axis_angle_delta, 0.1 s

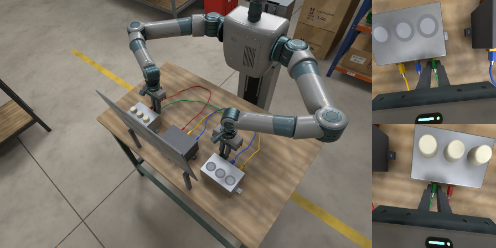R 591 -244 47, 15 0 -99, 0 -100 0, 16. L 592 221 47, 15 0 -99, -1 -100 0, 16. Base. Camera 1024 509 1041, -38 -45 -81, -65 75 -11

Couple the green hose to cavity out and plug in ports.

right position: 0.8 0.0 0.0; rotation: 0.18 -0.98 0.03 1.3; gripper: 0.0
left position: 0.9 0.0 -0.1; rotation: -0.11 -0.99 0.01 1.4; gripper: 0.0
base: 0.0 0.0 0.0
